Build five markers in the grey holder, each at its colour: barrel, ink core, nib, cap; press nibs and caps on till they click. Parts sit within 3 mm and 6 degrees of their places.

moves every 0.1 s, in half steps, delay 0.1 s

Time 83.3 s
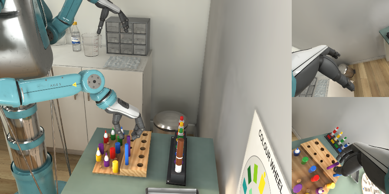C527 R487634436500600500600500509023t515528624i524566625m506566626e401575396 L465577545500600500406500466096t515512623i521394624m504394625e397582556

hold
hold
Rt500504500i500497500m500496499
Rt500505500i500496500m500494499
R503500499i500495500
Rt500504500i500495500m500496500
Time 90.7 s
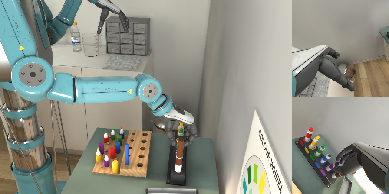C527 R526629427502600500599498513021t514529624i524565625m506565625e433572401 L465577545500600500406500466096t515512623i521394624m504394625e397582556

R421474498499502502500
R402490498501502503500
R396502496501502503500
R395512498i499500500
R398516500499502502500
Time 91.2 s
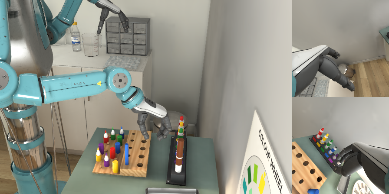C527 R504627426501600500599499511023t515528624i524566625m506566625e417571393 L465577545500600500406500466096t515512623i521394624m504394625e397582556

R411522498
R431530497501502503500
R463534498
R488530500
R499518502500500500500
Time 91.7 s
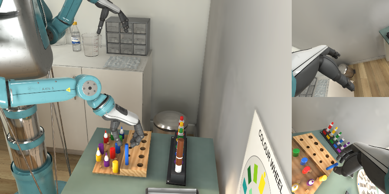C527 R486634426500600500600500509023t515528624i523566625m506566625e398571391 L465577545500600500406500466096t515512623i521394624m504394625e397582556

hold
R500502500
hold
Rt500502500i500498500m500498500
Rt500504500i500496500m500496500
hold
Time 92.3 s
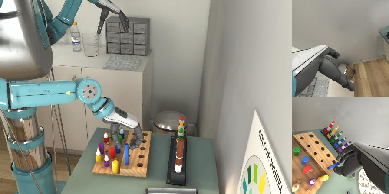C527 R486635426500600500600500509021t515529624i523565625m506565625e398572392 L465577545500600500406500466096t515512623i521394624m504394625e397582556

Rt500504500i500496500m500496500
Rt500503500i500496500m500496500
Rt500503500i500496500m500496500
Rt500503500i500496500m500496500
Rt500503500i500496500m500496500
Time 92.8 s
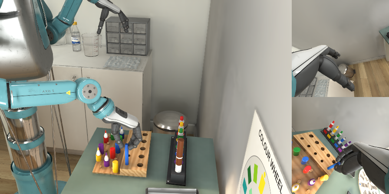C527 R486635426500600500600500509010t516534624i523559625m506558625e398572392 L465577545500600500406500466096t515512623i521394624m504394625e397582556

Rt500504500i500496500m500496500
Ri500495500m500496500
Rt499499500i500495500m501500500
Rt500503499i500499499m500499499
Rt500509497i499498498m500497498
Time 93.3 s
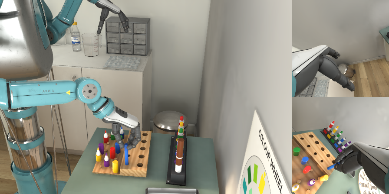C527 R487635426500600500600500509005t515535625i524554626m506555626e398572392 L465577545500600500406500466096t515512623i521394624m504394625e397582556

Rt501513496i499498498m499495498
R500496500t501510497m500496498
R500478500i499496499
R500458500m500495498
R504432500
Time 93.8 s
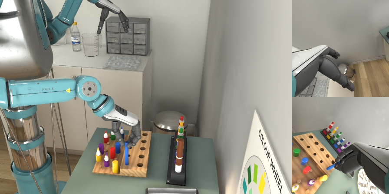C527 R486632426500600500600500509003t516538624i524555625m506555625e398571392 L465577545500600500406500466096t515512623i521394624m504394625e397582556

R511412502500498500500
R525408506t501509497i499495498
R540416511t501510497e558480480
R560434514t501511496m500494497
R575454519500498500500t501512496i499494498
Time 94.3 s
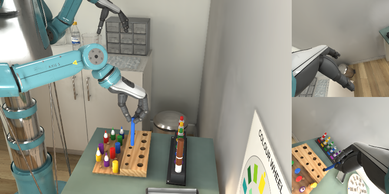C527 R493610427500600500599500510002t516538624i524554625m506555625e405566386 L465577545500600500406500466096t515512623i521394624m504394625e397582556

R588476522
R594490524500498500500
R597500523
R595504522500498500500
R585508523
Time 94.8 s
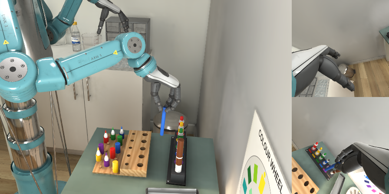C527 R520606434499600500599501512002t516538624i524554625m507555625e433567395 L465577545500600500406500466096t515512623i521394624m504394625e397582556

R570514520
R544520513
R518522505
R504514500
R500506500
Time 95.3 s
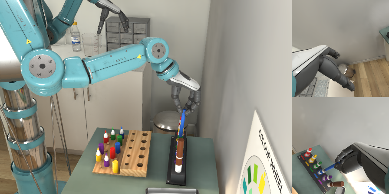C527 R530610436500600500599500512002t516538624i524554625m507555625e441568402 L465577545500600500406500466096t515512623i521394624m504394625e397582556

hold
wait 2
R500502500
R502506501
R502510501
R500510500
